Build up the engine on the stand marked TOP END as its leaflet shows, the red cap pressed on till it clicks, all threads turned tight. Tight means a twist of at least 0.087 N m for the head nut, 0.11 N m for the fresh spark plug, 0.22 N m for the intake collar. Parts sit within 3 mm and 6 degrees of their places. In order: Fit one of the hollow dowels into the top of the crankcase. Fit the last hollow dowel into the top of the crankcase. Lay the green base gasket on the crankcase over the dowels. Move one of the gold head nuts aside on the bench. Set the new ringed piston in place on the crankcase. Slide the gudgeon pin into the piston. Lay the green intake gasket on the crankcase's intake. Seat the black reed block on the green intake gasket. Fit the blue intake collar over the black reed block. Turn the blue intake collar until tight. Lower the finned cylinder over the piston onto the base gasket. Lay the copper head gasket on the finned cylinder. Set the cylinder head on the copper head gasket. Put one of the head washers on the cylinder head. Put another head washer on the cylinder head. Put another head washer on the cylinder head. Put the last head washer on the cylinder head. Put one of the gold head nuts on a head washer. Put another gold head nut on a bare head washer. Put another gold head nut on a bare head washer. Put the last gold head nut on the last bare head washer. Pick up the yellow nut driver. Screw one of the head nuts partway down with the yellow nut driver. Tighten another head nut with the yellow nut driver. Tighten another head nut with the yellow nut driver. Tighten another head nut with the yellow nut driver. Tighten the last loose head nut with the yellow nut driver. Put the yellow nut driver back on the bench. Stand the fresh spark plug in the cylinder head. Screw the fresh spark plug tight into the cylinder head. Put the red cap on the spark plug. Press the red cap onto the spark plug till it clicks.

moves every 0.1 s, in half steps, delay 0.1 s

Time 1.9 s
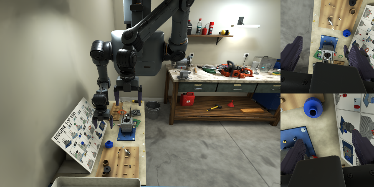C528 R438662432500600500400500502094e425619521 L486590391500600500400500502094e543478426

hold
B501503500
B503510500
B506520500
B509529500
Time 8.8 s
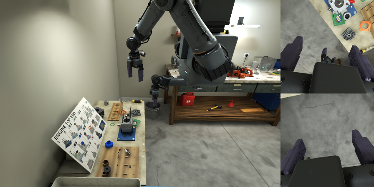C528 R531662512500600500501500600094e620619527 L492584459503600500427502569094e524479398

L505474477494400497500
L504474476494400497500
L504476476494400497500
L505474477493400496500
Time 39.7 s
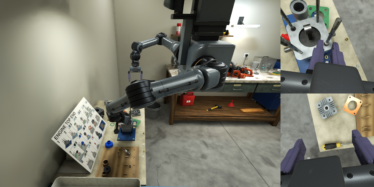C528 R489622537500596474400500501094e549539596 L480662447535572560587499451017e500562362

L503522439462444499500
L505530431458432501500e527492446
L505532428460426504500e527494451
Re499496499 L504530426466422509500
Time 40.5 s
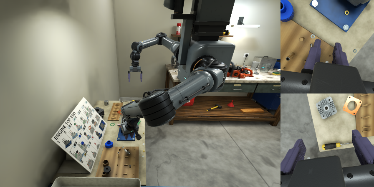C528 R489622537500596474400500501094e549539595 L481672417482594528588502548027e513564340

L501524426498420531500e540536467
L503524428505424535500e546538466
L503520431511430538500e559548465
L506518439511442535500e549544475
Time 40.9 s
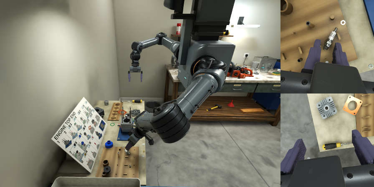C528 R489622537500596473400500501094e549539595 L481678401451587506542518589027e523572332

L506514450512454531500e518528495
L500510456512462528500e486518517
L500510459512466528500e467520535
L501508462513468529500e467538546
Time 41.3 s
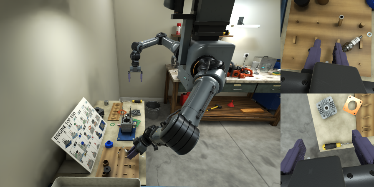C528 R489622537500596474400500501094e549539595 L483681390433574491502514599027e528579330

L501506465515472528500e485554541
L502506472512478522500e502556530
L501504482506484517500e507546518
L498500493504492510500e506526511
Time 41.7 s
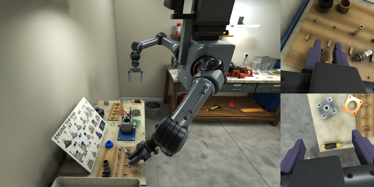C528 R489622536500596474400500501094e549539595 L484683382423562482479503598027e525588337

L496500499502498504500
hold
hold
hold
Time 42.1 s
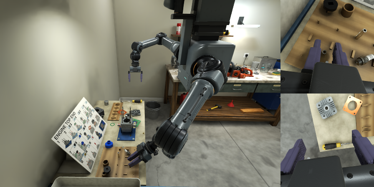C528 R489622536500596474400500501094e549539595 L484683381422559481476500597027e526591338

L500500500
L501508499
L500518497e514514497
L500522497e520518494
L503522497e517516497
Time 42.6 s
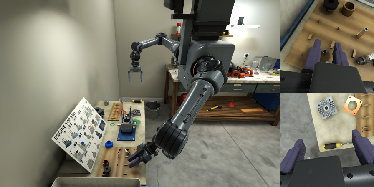C528 R489622537500596474400500501094e549539596 L484685381421559481476500597027e527593338

L500518500e514514500
L500514500e513512498
L500510500e508508497
hold
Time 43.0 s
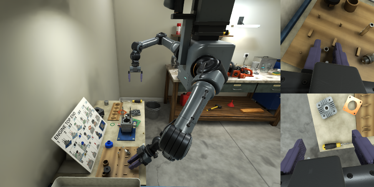C528 R489622537500596474400500501094e549539596 L484689380421559480476500597027e530596338

hold
L500498500500500500480
hold
hold
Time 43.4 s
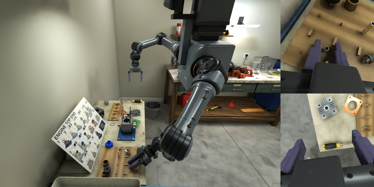C528 R489622536500596474400500501094e549539595 L484689380421559480476500597027e531597338

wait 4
L500500500500500500497
hold
hold
L501488501e508498491
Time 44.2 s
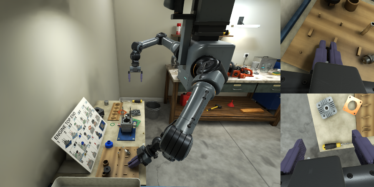C528 R489622537500596474400500501094e549539595 L484689380421559480476500597008e531596338

L502474504500502497500e519492480
L498468517491512486500e522474466
L491466533485524475500
L490468537487526476500
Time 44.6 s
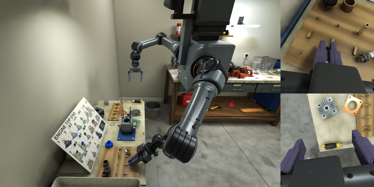C528 R489622536500596473400500501094e549539595 L484685382424562482480504598008e534594334

L494472533490524479500
L497478533491522478500
L494476530490522479500
L495476528490524479500
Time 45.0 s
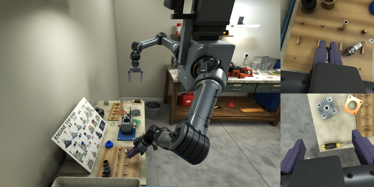C528 R489622537500596473400500501094e549539596 L482679390433573489499515599008e538586326

L495476531492528479500
L497476533492530479500
L497476533491530478500e466496518
L497474533491530478500e447484527
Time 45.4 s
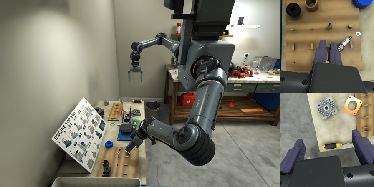C528 R489622536500596473400500501094e549539595 L480673397443582496522519596008e539585325

L491464544492540473500e436474533
L492450564492560465500e426468546
L488436577493574461500e423464551
L489430581501578462500e429460554
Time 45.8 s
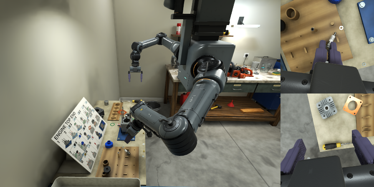C528 R489622536500596474400500501094e549539595 L479664407461592508555517582008e526580332

L491430582508580466500e438460551
L489428584515582470500e440462557
L488426585523582473500e442444558
L486426584531580477500e445438564
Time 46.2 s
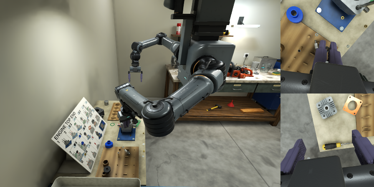C528 R489622536500596474400500501094e549539595 L476649425495597526593495536008e512572343

L486432584536578482500e451458572
L488446591545576485500e452470585
L487466592551570487500e451474597
L482486588552562492500e462490610
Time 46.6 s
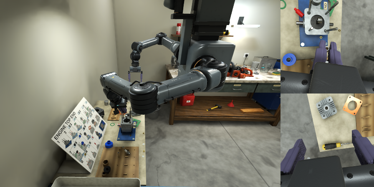C528 R489622536500596474400500501094e549539595 L473635444530585543594480474008e501561359

L483502578549550495500e469502614
L487512565542538496500e480506608
L490512548532528498500e489508592
L492508531521518498500
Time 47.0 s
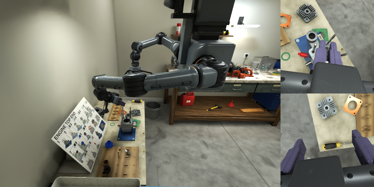C528 R489622537500596474400500501094e549538595 L470634461553565554575493435008e494560384

L493502519513508501500
hold
hold
hold
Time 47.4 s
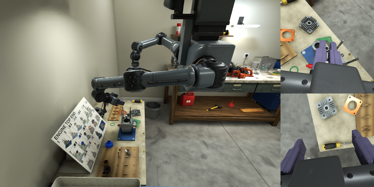C528 R489622536500596474400500501094e549539595 L469635466558559556569500428008e493561393

hold
L500506500496500493500
L499510501490500488500
L497510506488500489500
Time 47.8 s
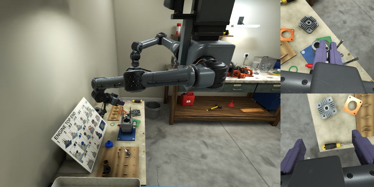C528 R489622536500596473400500501094e549539596 L469635465559559555569498428008e493561395

L497510503488500489500
L499508501487500488500
L499506501487500488500
L499504501491500492500
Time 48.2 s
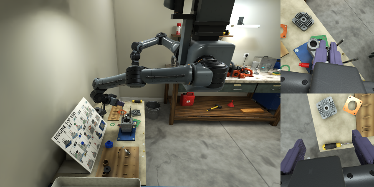C528 R489622536500596474400500501094e549539595 L468637466565558550569485429008e494562407

L500504500
L501504499
L503502497
L503502497
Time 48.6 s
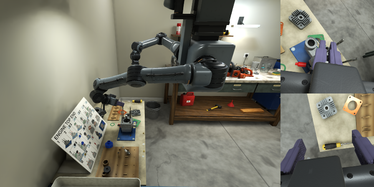C528 R489622536500596474400500501094e549539595 L468638466567557548568480430008e495562411

L504502496
L506504497507500507500
L506504497516500515500
L506506497519502518500
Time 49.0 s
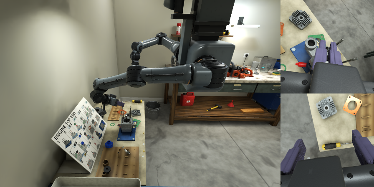C528 R489622537500596474400500501094e549539595 L468638466565557549569483429008e494562408

L503506497517502517500
L501506499510500512500
L500506500
L500508500
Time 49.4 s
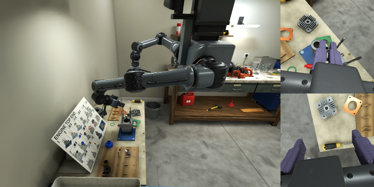C528 R489622536500596473400500501094e549539595 L469638466559558556569500428008e494564395

hold
L500510500
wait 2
L500502500
L500494500
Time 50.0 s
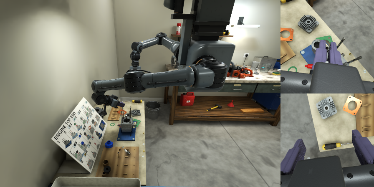C528 R489622536500596474400500501094e549539596 L469638466559558556569500428008e494564395

L500486500
L497482500
hold
hold
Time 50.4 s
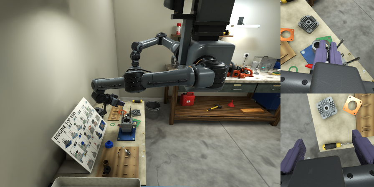C528 R489622536500596474400500501094e549539595 L469636466558559556569500428008e493562394

hold
L500504500506500494500
L497506497511500488500e502516530
L497508497514500486500
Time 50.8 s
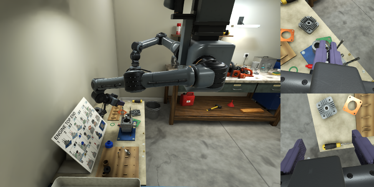C528 R489622536500596474400500501094e549539595 L469636466559557557569500428008e493563395

L496506499512500487500
L497506497514500486500
L497506497514500486500
L500506497508500491500
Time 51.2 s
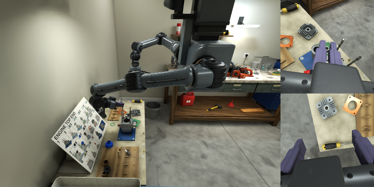C528 R489622537500596474400500501094e549539595 L468637465565544562569500428008e494567401

L500504500
L500502503
L504502504
L504500504
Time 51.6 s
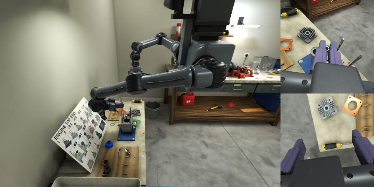C528 R489622536500596474400500501094e549539595 L468638465566539564569500428008e495570403

L504500504499500501500
L506502506493500507500
L507502507486500514500
L506502506482500519500
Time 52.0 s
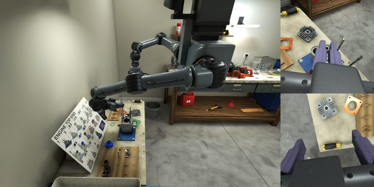C528 R489622536500596473400500501094e549539595 L468638465565543563569500428009e495568402

L504502504483500517500
L501502501489502512500
L500502500
L500502500500500500500
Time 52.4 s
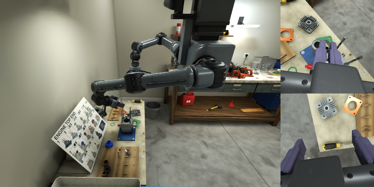C528 R489622536500596473400500501094e549539595 L469639466559558556569500428009e494565398

hold
L500502500
L500502500
hold
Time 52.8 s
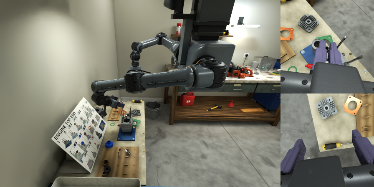C528 R489622537500596474400500501094e549539595 L468639466559558556569500428009e494565398

hold
L500514500
L500528500
L500540500
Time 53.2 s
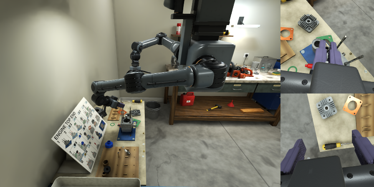C528 R489622536500596474400500501094e549539596 L468641466559558557569500428009e494566398

L501546501
L501556501
L500550500
L500548500
